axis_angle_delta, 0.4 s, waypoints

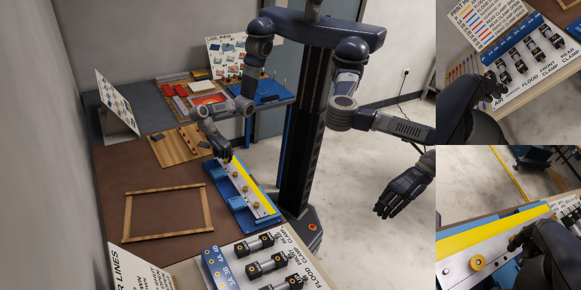R 420 -127 93, 0 1 -100, -14 99 1, 36, tips 15 11 124, 15 82 125, 6 43 74, -10 40 67, -21 39 60. L 401 560 273, 0 0 -100, -92 38 0, 96, tips 15 12 123, 21 -106 124, 4 -106 125, -13 -107 122, -28 -104 102. Base. Camera 1257 632 1014, -58 -55 -60, -68 73 -1

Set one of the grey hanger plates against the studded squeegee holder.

right position: -0.8 -2.8 0.2; rotation: -0.01 -0.01 1.00 26.2; gripper: 3.7; thumb: 0.0 0.0 0.0; index: 0.0 0.0 0.0; middle: 0.0 0.0 -0.1; ring: 0.0 0.0 -0.1; little: 0.0 0.0 0.0
left position: 0.0 0.0 0.0
base: 0.0 0.0 0.0
